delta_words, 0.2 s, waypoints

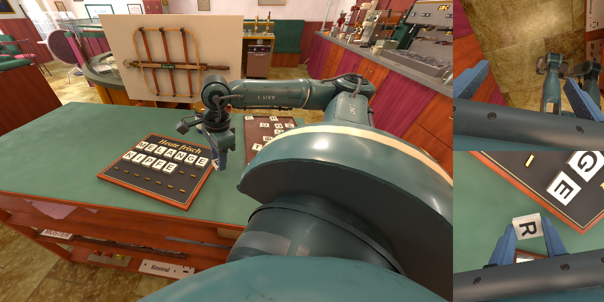R -23 350 369, 1 100 0, -47 1 88, 37. L -430 222 -211, 0 100 0, 57 0 82, 110. Base. Head -55 40. Camera 412, 0 64 77, 100 0 0

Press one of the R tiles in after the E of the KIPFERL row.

R left 40 near 2 cw 17 close 10 L right 0 B500500500
